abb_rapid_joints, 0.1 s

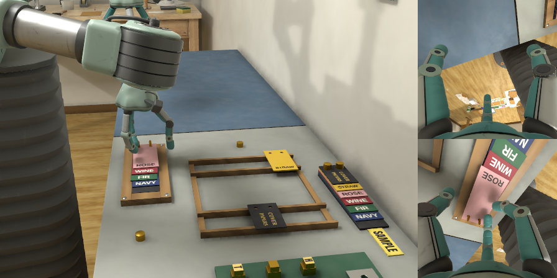R joints 79 37 -95 127 -136 106 70, 362 -143 875, -4 -3 -100, -97 23 3, 56, tips 0 -70 147, 16 10 147, -16 10 146. L joints 106 43 -93 122 -112 110 -46, 403 176 1051, 0 0 -100, 0 -100 0, 142, tips 0 82 147, 71 -41 147, -71 -41 147. Torso joints 381. Base. Camera 228 -1071 1295, 28 87 -40, 95 -31 -1
T_ROB_R: MoveAbsJ [78.5,37.2,-95.3,127.1,-136.1,106.0,70.4], vmax, fine, tool0;
T_ROB_R: g_MoveTo 55.5;
T_ROB_R: Set_thumb [0.0,-70.0,146.6];
T_ROB_R: Set_index [15.7,9.7,147.0];
T_ROB_R: Set_middle [-15.8,10.2,146.4];
T_ROB_L: MoveAbsJ [105.7,42.9,-93.1,122.4,-111.9,109.9,-46.2], vmax, fine, tool0;
T_ROB_L: g_MoveTo 142.1;
T_ROB_L: Set_thumb [0.0,82.0,146.6];
T_ROB_L: Set_index [71.1,-41.1,146.5];
T_ROB_L: Set_middle [-71.1,-41.0,146.5];
Set_torso [380.5];
Set_base [0.0,0.0,0.0];

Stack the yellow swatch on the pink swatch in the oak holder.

T_ROB_R: MoveAbsJ [80.8,38.9,-94.6,116.5,-131.6,103.3,59.3], vmax, fine, tool0;
T_ROB_R: Set_thumb [0.0,-70.1,146.6];
T_ROB_R: Set_index [15.7,9.5,147.0];
T_ROB_R: Set_middle [-15.9,10.1,146.3];
T_ROB_L: MoveAbsJ [105.7,42.8,-93.1,122.4,-111.9,109.9,-46.2], vmax, fine, tool0;
Set_base [0.1,-0.1,0.0];
